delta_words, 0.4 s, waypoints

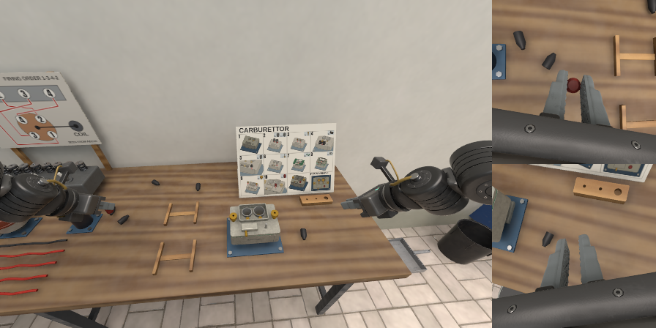R 304 439 351, -28 82 50, 87 0 49, 14. L -427 459 358, 7 83 55, 99 0 -13, 17. Base. Camera 1475, 0 63 77, 100 0 0

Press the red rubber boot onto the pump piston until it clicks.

R right 0 tipaway 0 L right 161 away 44 cw 8 close 16 B500500500
